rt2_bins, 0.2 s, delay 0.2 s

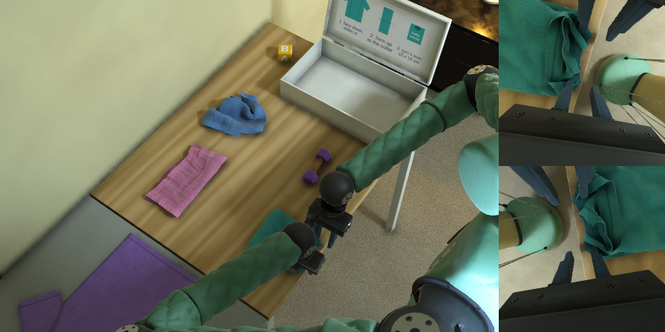R 495 -82 32, -2 19 -98, 99 13 1, 32. L 484 17 34, 3 -19 -98, -99 -13 0, 32. Base. Camera 0 697 1670, 41 -42 -81, -75 -66 -4

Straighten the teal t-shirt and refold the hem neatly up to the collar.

0 127 120 143 128 128 128 181 123 136 143 128 128 128 180 128 128 128
